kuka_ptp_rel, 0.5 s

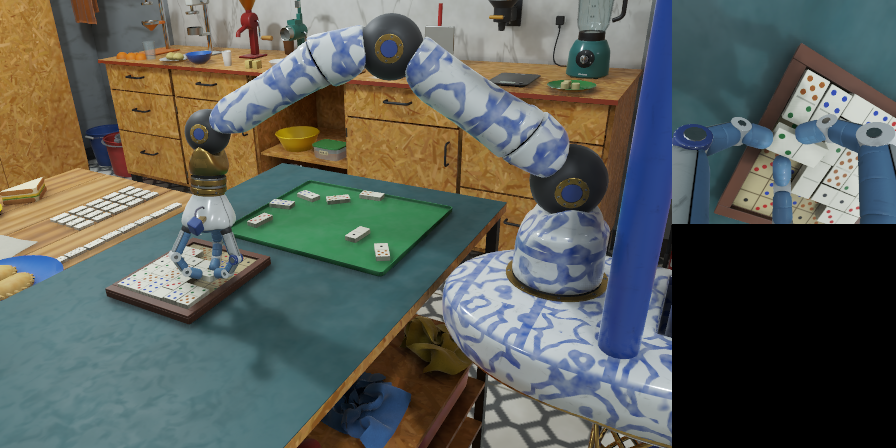R joints -19 47 8 72 6 57 20, 580 276 42, -2 19 -98, 100 2 -1, 26, tips 0 -20 131, 20 9 133, -20 9 133. Torso joints 512. Base. Camera -110 892 546, 51 -75 -42, -84 -54 -5

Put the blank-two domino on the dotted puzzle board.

PTP_REL {A1 -0.29, A2 -0.14, A3 -0.31, A4 2.97, A5 -0.72, A6 -4.99, A7 -0.71}
GRIP(11.9)
